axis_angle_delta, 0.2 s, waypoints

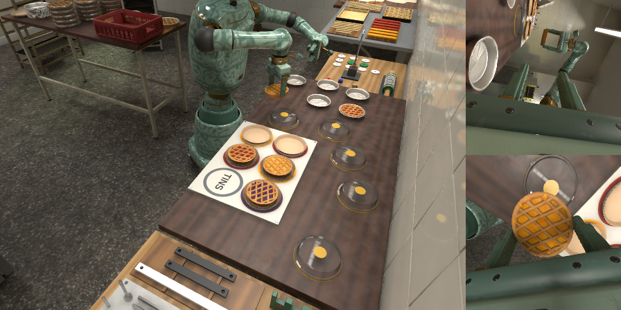R 494 -344 159, 2 1 -100, 77 -64 1, 87. L 517 115 139, 0 -100 -1, 0 -1 100, 46. Base. Camera 845 -1463 790, -34 67 -66, 89 45 0

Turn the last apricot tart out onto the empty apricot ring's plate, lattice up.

right position: -0.6 -9.7 -1.1; rotation: -0.03 0.03 -1.00 11.0; gripper: 8.6
left position: 0.0 0.0 0.0; rotation: -0.18 0.98 0.10 0.3
base: 0.0 0.0 0.0
